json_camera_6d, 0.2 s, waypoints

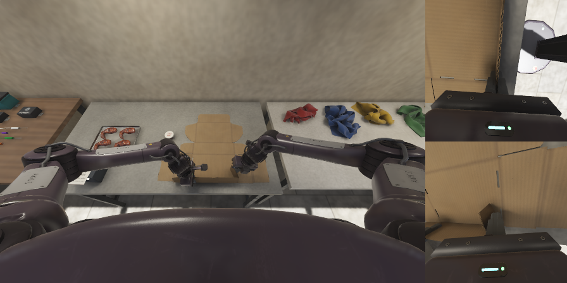R 125 152 741, -25 51 82, 97 17 20, 0. L -96 198 725, 17 54 83, -3 84 -54, 3. Base. Head 0 57. Camera 1555, 0 -54 -84
{"right": {"position": [0.125, 0.152, 0.741], "rotation": [0.039, -0.844, 0.536, 0.966, 0.169, 0.195], "gripper": 0.000}, "left": {"position": [-0.096, 0.198, 0.725], "rotation": [0.985, -0.069, -0.157, -0.027, 0.842, -0.539], "gripper": 0.003}, "base": [0.000, 0.000, 0.000], "head": [-0.002, 1.000]}

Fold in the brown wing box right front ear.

{"right": {"position": [0.094, 0.163, 0.735], "rotation": [0.040, -0.844, 0.535, 0.966, 0.170, 0.197], "gripper": 0.000}, "left": {"position": [-0.097, 0.201, 0.731], "rotation": [0.984, -0.059, -0.168, -0.041, 0.844, -0.535], "gripper": 0.000}, "base": [0.000, 0.000, 0.000], "head": [-0.004, 1.000]}
